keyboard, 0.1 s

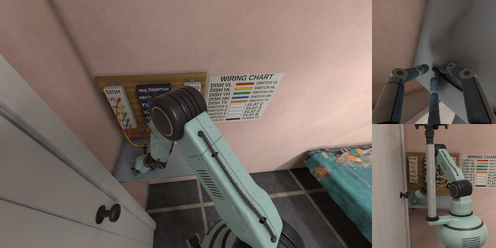R -295 672 354, -71 68 20, 66 73 -17, 26, tips 0 -21 146, 18 11 146, -18 11 146. Base. Head -25 43. Camera 1544, 0 69 73, 100 0 0

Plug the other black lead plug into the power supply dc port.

> a1 f1 s1 q1 l1 x2 thumb 0 2 0 index -2 -2 0 middle 2 -2 0
